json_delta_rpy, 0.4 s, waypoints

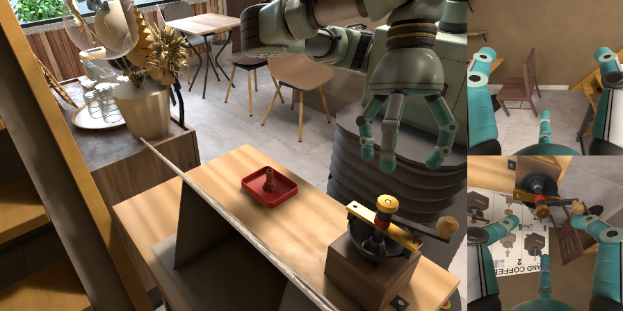R 414 141 265, 32 29 -90, 13 93 35, 84, tips 0 -50 147, 43 25 146, -43 25 147. L 399 508 381, 99 14 -7, 15 -89 43, 142, tips 0 82 147, 71 -41 147, -71 -41 147. Base. Camera 802 324 540, -43 -70 -57, -82 56 -7

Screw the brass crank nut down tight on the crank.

{"right": {"position": {"x": -12.6, "y": -11.6, "z": 16.8}, "rotation": {"roll": 14.0, "pitch": -13.5, "yaw": -1.7}, "thumb": {"thumb_x": 0.0, "thumb_y": 0.8, "thumb_z": -0.2}, "index": {"index_x": 0.3, "index_y": 0.3, "index_z": 0.0}, "middle": {"middle_x": 0.6, "middle_y": -0.3, "middle_z": -0.6}}, "left": {"position": {"x": -0.3, "y": -0.2, "z": 0.2}}, "base": {"forward": 0.0, "left": 0.1, "turn_left": 0.0}}
